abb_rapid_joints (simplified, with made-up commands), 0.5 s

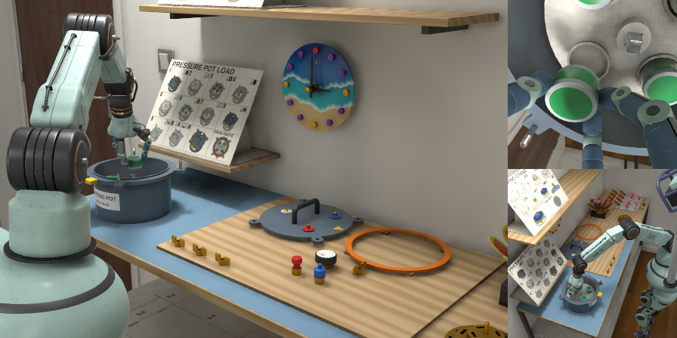R joints -43 50 68 -4 46 -111, 499 472 141, 16 15 -97, -91 41 -9, 34, tips 0 -47 146, 12 7 149, -12 7 148. Torso joints 313. Base. Camera -560 -1015 658, 70 65 -29, 68 -74 0
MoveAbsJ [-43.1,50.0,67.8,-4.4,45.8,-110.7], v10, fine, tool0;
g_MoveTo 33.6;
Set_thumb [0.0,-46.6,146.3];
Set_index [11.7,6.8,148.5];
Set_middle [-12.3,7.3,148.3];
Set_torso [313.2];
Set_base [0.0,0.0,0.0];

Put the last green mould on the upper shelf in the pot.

MoveAbsJ [-43.0,52.7,69.5,-4.8,41.5,-110.3], v80, fine, tool0;
g_MoveTo 18.5;
Set_thumb [0.0,-43.2,145.9];
Set_index [9.7,4.1,147.4];
Set_middle [-10.8,6.0,147.5];
